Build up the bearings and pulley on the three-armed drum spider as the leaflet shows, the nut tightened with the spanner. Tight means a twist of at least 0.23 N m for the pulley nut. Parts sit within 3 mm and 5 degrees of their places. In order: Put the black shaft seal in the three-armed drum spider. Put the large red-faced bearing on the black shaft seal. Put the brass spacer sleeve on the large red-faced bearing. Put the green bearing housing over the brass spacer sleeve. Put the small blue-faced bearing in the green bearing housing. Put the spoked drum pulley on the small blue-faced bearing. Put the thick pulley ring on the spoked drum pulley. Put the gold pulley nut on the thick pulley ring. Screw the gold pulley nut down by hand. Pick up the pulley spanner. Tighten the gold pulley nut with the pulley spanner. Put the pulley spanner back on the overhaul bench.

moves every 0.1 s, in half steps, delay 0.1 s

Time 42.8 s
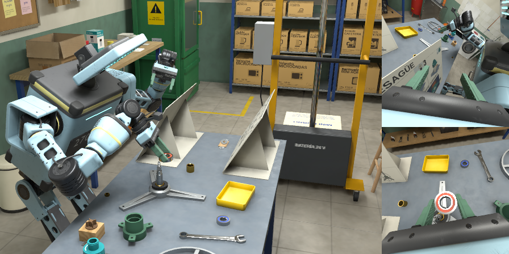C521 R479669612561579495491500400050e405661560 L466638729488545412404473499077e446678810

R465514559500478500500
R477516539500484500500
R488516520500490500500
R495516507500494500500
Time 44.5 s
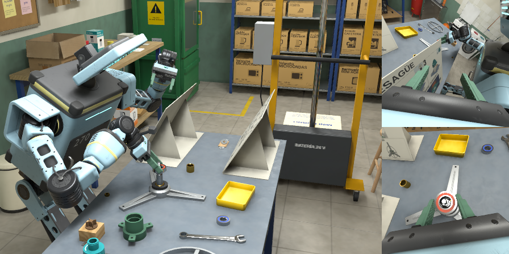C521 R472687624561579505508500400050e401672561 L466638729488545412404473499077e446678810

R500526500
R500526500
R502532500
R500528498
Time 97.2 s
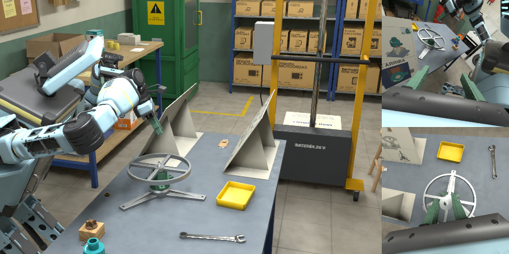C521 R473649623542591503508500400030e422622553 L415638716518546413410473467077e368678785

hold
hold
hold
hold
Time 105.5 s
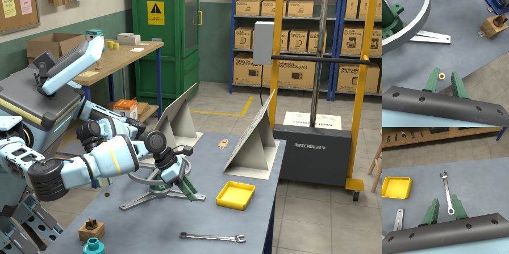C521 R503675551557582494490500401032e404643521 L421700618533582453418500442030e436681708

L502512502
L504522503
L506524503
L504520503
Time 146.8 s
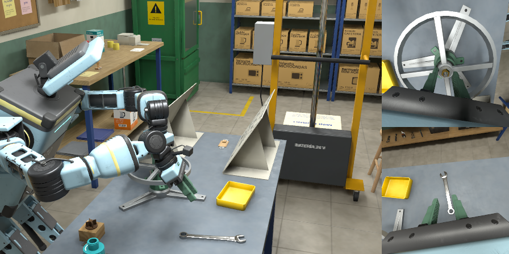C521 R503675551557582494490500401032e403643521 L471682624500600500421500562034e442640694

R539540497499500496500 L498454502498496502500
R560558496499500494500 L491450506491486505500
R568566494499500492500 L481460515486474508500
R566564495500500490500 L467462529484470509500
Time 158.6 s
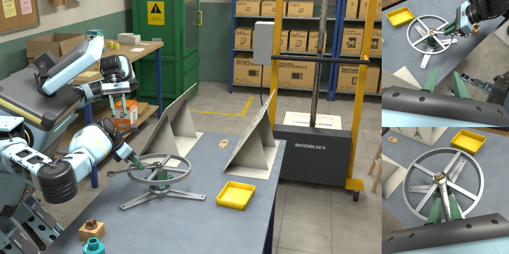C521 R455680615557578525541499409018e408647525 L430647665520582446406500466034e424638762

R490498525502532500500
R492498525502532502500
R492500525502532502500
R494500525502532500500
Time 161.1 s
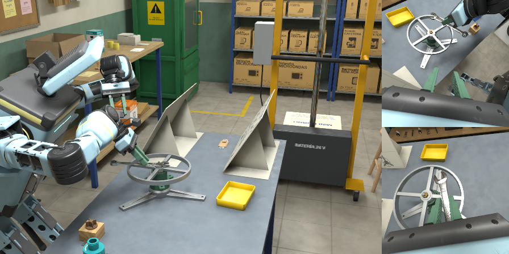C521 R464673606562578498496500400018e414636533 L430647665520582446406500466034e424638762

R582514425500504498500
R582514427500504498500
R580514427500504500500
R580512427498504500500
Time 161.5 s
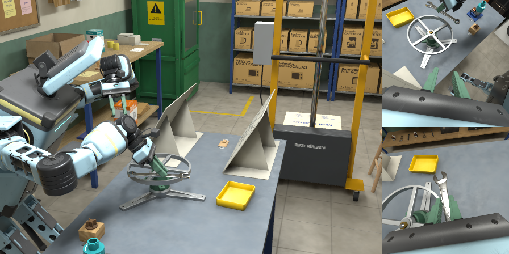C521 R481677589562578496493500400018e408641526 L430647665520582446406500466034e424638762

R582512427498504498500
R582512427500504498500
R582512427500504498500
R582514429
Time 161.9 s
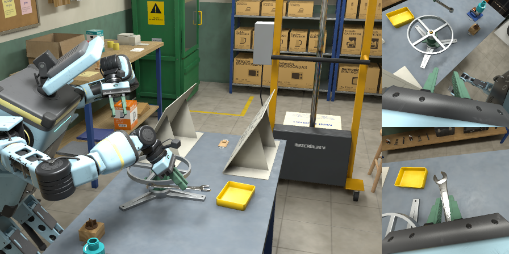C521 R498679573562578494491500400018e407644524 L430647665520582446406500466034e424638762

R582514429500504498500
R579516431
R572532436500504500500
R565550444e525516533
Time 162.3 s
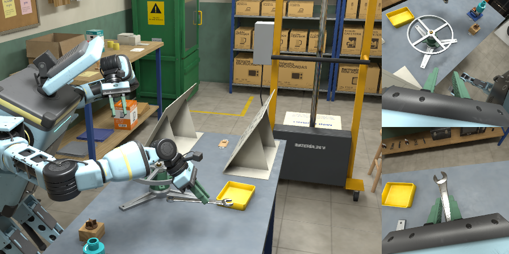C521 R515684556563578493488500401018e410647528 L430647665520582446406500466034e424638762

R545572463500502498500e518526525
R526586480498502498500
R511578494
R504560501500502500500
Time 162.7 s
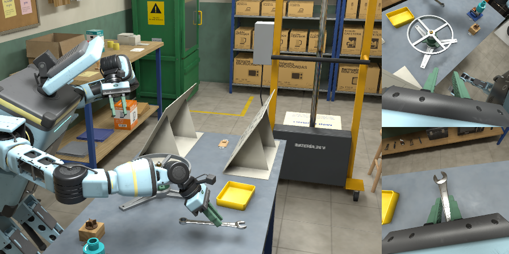C521 R524700548563577491486500401018e414652534 L430647665520582446406500466034e424638762

R500542502
R500532502
R500526502
R500524502
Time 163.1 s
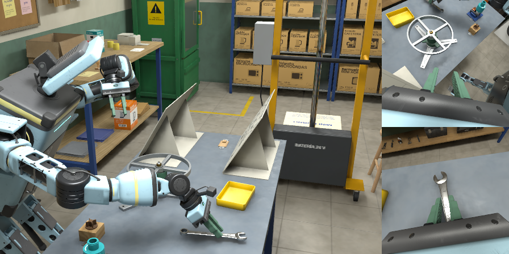C521 R524708549563577491486500401018e415657535 L430647665520582446406500466034e424638762

R500514502
hold
R500502500
hold
R500502500500498500515
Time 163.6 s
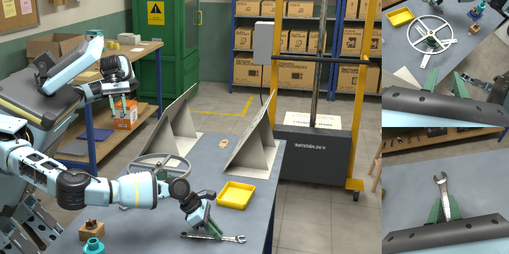C521 R524711549563577491486500401018e415659536 L430647665520582446406500466034e424638762

R502500500
hold
R502496500
hold
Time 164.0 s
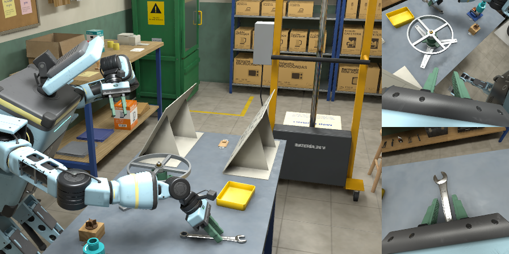C521 R524711549563577491487500401033e415659536 L430647665520582446406500466034e424638762

hold
hold
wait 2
R486482502
R471464503
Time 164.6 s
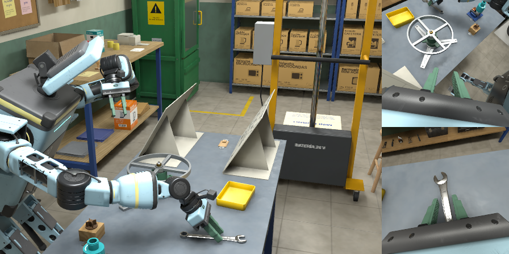C521 R524710549563577491487500401033e415659536 L430647665520582446406500466034e424638762

R461446503
R459436505500500500513
R464420506
R473414503500500502528e485456479
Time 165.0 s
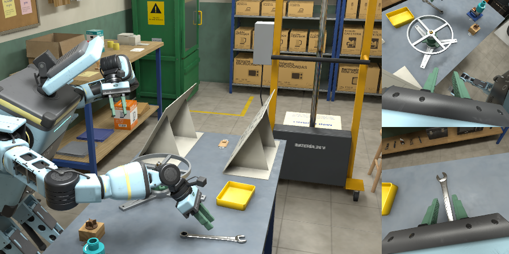C521 R516698550563577491486500401040e410654528 L430647665520582446406500466034e424638762

R481416503
R483428503
R487448504
R492462501
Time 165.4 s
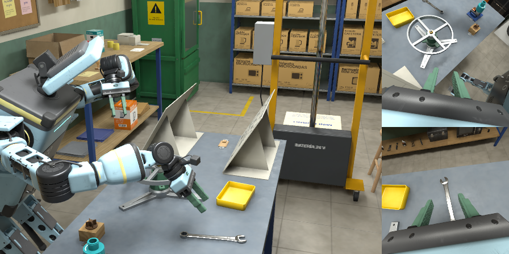C521 R512681551563577491486500401061e407646525 L430647665520582446406500466034e424638762

R494474501
R496482499
R498492500
hold
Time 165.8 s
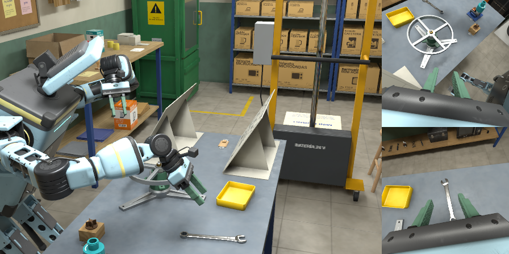C521 R510676551563577491486500401061e406643524 L430647665520582446406500466034e424638762

hold
R500500500
hold
hold
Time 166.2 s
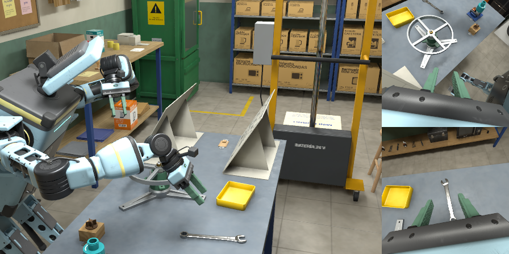C521 R510676551563577491486500401061e406643524 L430647665520582446406500466034e424638762

hold
hold
hold
hold
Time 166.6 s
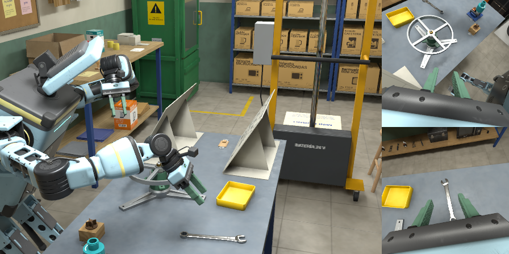C521 R510676551563577491486500401061e406643524 L430647665520582446406500466034e424638762

done
